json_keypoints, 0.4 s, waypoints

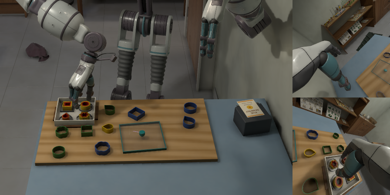R 647 -67 883, -3 -1 -100, 92 -39 -2, 30, tips 21 23 154, 22 93 155, 9 54 92. L 714 441 1279, 0 0 -100, -100 0 0, 119, tips 21 13 152, 30 -130 154, 6 -130 154. Base. Camera 2160 613 2077, -79 -21 -58, -27 96 1
{"right": {"points": [649.9, -66.0, 1003.0, 623.6, -57.4, 883.5, 669.7, -76.6, 882.5], "thumb": [21.2, 23.0, 153.7], "index": [21.5, 93.1, 154.6], "middle": [8.9, 53.9, 92.5]}, "left": {"points": [713.5, 441.1, 1399.5, 644.2, 441.0, 1279.4, 783.2, 441.1, 1279.6], "thumb": [21.4, 13.5, 151.9], "index": [29.9, -129.6, 153.6], "middle": [5.8, -130.1, 154.5]}, "base": [0.0, 0.0, 0.000]}

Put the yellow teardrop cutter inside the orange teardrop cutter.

{"right": {"points": [670.5, -15.8, 1003.3, 643.7, -17.9, 883.7, 693.3, -13.9, 882.8], "index": [21.2, 92.6, 154.5], "middle": [8.9, 53.9, 91.7]}, "left": {"points": [714.0, 441.1, 1399.5, 644.4, 441.1, 1279.5, 783.4, 441.1, 1279.5]}, "base": [0.1, 0.0, 0.000]}
